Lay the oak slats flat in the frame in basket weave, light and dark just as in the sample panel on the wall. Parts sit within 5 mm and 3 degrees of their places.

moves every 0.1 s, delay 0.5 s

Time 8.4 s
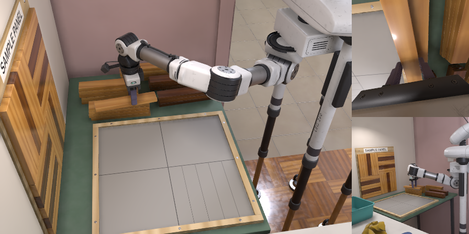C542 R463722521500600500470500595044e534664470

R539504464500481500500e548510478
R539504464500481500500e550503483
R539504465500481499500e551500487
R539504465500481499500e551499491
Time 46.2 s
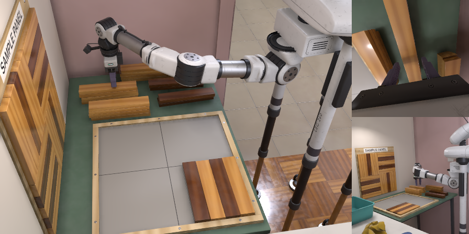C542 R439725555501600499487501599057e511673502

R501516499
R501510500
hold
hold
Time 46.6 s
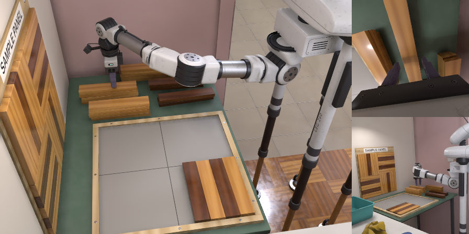C542 R439725554500600499487501599057e511673501

hold
R500500500501501500478
hold
R500500500500500500500
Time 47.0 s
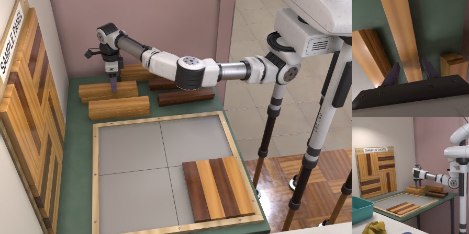C542 R439730554500600499487501599057e511676500

hold
hold
hold
hold
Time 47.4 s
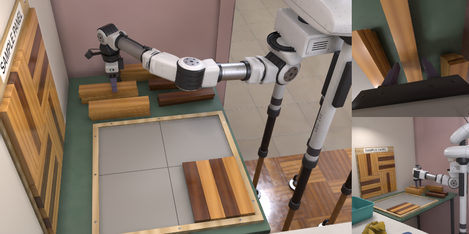C542 R440730554500600500487500599057e511676500

hold
R501491499e501493500
R503482495500498500500e504487497
R510476481500492499500e510484485
R517478466500487499500e517487470
R523487455500483498500e524489460
R526498451500481498500
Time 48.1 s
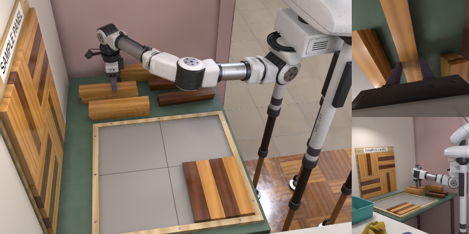C542 R440730554500600500487500599044e511676500

R527503450500480498500
R527503450500480498500e530498461
R527503450500480497500e533496464
R527503450500481497500e534496467
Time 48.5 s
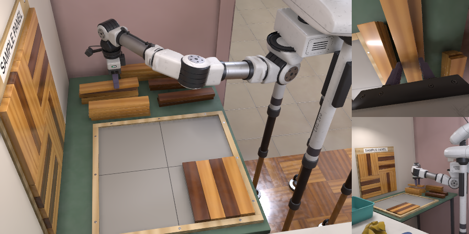C542 R442723549500600500480500598044e515670494

R527504450499481498500e535498469
R526503449499480498500e535498472
R526503449499480498500e535498475
R527503450499481498500e535497478
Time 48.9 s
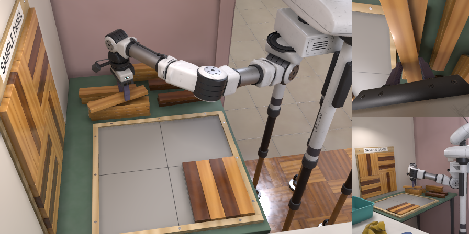C542 R454722526503600500451501587044e527669476

R527503450499481498500e535497480
R527503450498480497500e534498483
R526503449498480497500e534498485
R526504450498481498500e533498487
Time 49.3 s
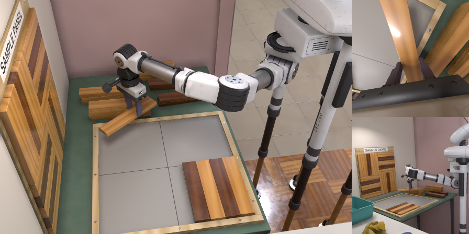C542 R465724505505600501428503570044e541668463

R527503450498481498500e533497489
R527503450498481498500e531498491
R527503449498480498500e529500492
R527503450498480498500e525499494
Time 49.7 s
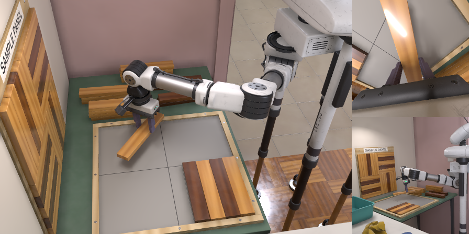C542 R477725484508600501412507547044e556667454

R526505451498481498500e523500495
R524508455497483498500e519502496
R518512467498488498500e513504497
R510514481499493499500
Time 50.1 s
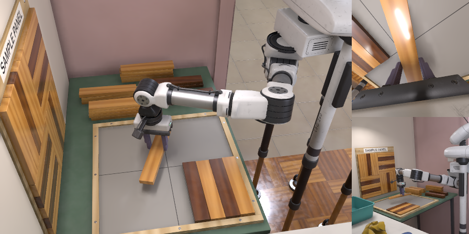C542 R488727463511599502403510520044e570666449

R504509492
R501503498499499500500
R500500500
hold
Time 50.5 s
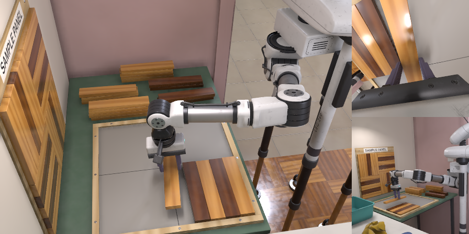C542 R498729443513599502401513492044e580667446

R500500500
R502503501
R504507502
R505511502
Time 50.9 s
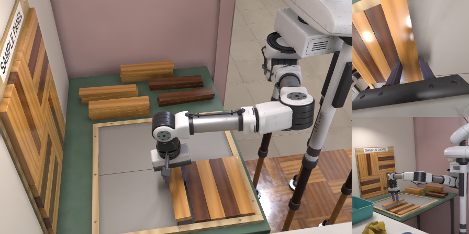C542 R501733438514599502402514486044e582668445

R504513501
R503511500
R503507499
R502503499
